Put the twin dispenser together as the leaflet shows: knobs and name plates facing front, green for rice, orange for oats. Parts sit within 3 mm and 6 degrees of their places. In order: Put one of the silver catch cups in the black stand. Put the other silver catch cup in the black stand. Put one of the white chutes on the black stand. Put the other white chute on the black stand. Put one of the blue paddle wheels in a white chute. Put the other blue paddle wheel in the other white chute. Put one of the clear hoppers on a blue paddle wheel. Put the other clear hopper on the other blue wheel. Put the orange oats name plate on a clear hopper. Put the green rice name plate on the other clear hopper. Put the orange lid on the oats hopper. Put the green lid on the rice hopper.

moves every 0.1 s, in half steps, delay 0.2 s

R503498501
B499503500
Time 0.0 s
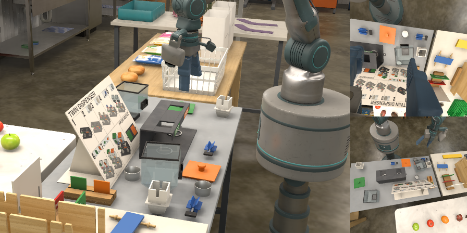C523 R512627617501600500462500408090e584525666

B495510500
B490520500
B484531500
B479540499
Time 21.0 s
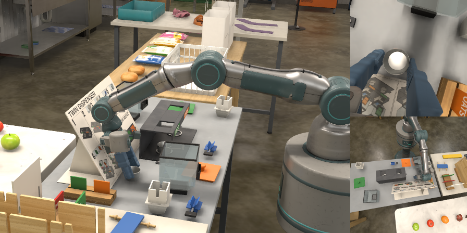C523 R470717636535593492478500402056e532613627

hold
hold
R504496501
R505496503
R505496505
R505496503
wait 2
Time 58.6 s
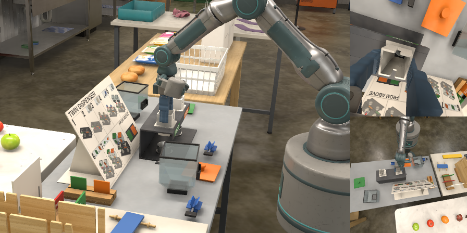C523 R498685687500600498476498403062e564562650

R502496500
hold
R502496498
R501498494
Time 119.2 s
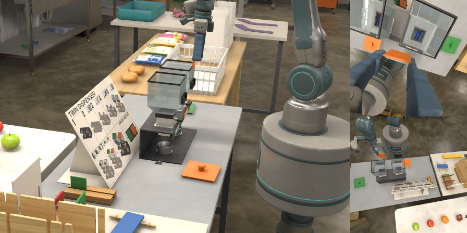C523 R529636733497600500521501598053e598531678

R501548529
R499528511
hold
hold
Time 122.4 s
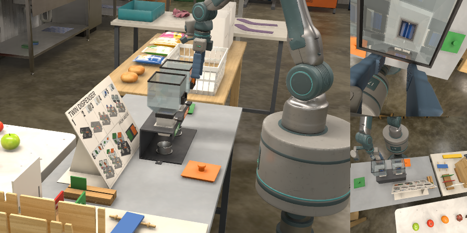C523 R529655740497600501523500597053e590535687

hold
R502500498
hold
R502498498
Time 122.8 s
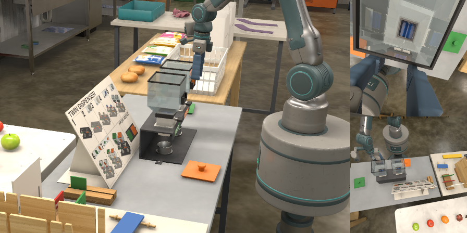C523 R530655740497600501523500597053e589535687

hold
hold
hold
R501496496500500500510
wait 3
R502498500
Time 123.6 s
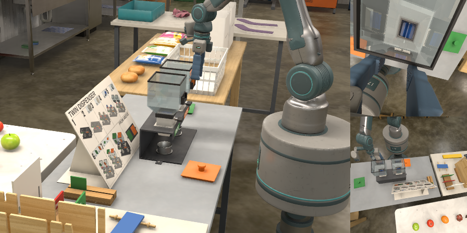C523 R530655739497600501523500597063e589535687

R502498502
R503498504
hold
hold
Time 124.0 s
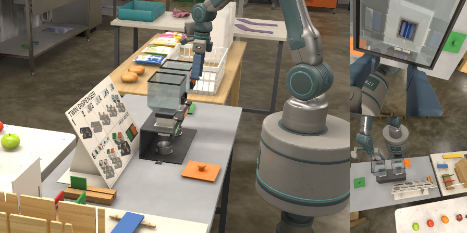C523 R530655740497600501523500597064e589535688

hold
R513484495
R527470492502498500500
R534456487502496500500
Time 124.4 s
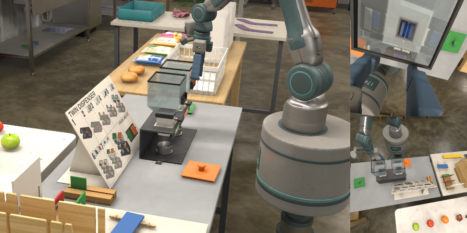C523 R530655740497600501523500597064e590535687

R532450477500492500500
R523444456500480500500
R515440431500466498516
R510440398500450498500
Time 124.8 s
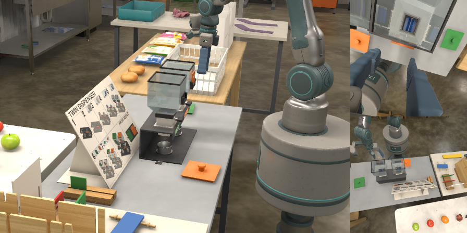C523 R537644734496600501513499599064e598531680

R506440380500436498500
R505446364498422498500
R500454359498414498500
R495464357499406497500
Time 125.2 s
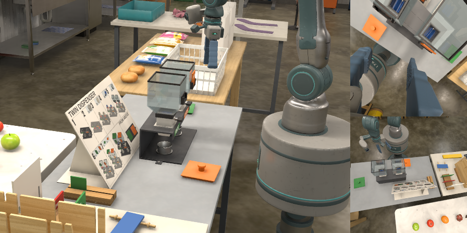C523 R537634714497600501474499597080e610527666

R491472358498400499500
R488480362497398497500
R484484366497396497500
R478490370499396498500
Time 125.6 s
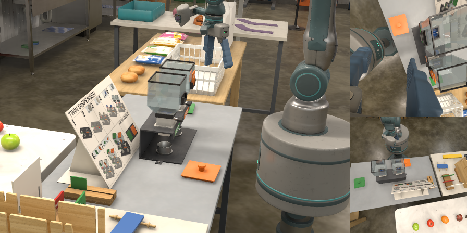C523 R536628686499600501419499559080e620526660

R473494373497396499500
R468500378498396498500
R461504382498394500500
R456510385498394500500
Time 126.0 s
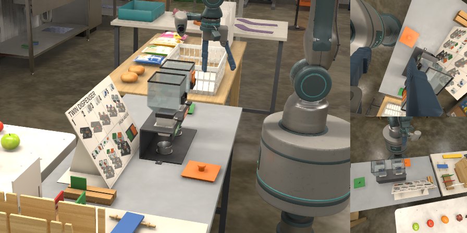C523 R530627661500600502400500491080e618526660

R449512387498396501500
R442516393497396501500
R434520397497396500500
R427526404499396501500
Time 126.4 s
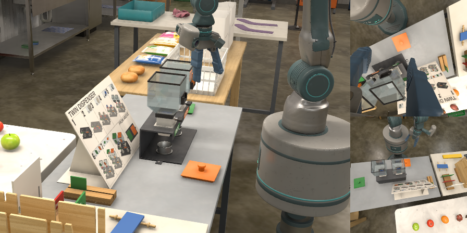C523 R520630639499600502432501427080e606527657

R418532411498396501500
R409538419497396503500
R399544427497396503500
R392550438498396502500
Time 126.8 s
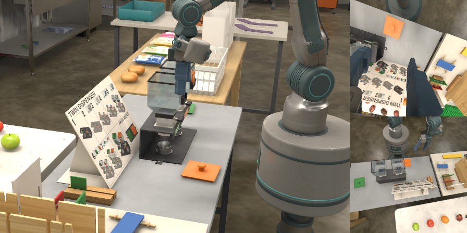C523 R502637619498600500507500400080e588532649

R383558447499398504500
R381566459499402504500
R381572471498408503500
R382578483497418503500
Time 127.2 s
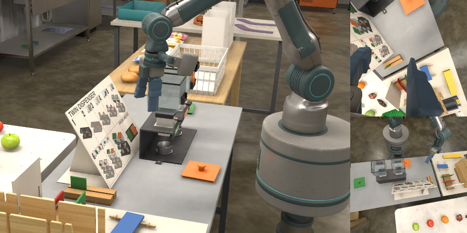C523 R481647610498600498563500423080e566544640

R386586490497426503500
R395596498498438504500
R403604505498450505500
R416614508499470504500
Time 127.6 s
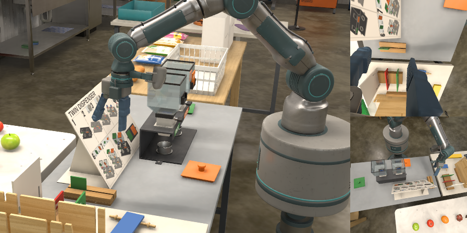C523 R459664608500600495594498465080e544565636

R432622509
R453618510
R471604508
R487580505
